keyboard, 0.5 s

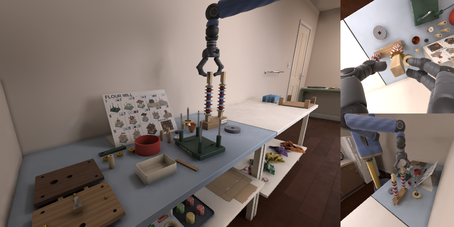R 256 22 1024, 0 100 -1, -98 0 -18, 46, tips 0 -35 158, 15 33 160, -15 33 160. Base. Camera 376, 0 25 97, 100 1 0

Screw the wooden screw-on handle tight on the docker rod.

> a9 r57 s33
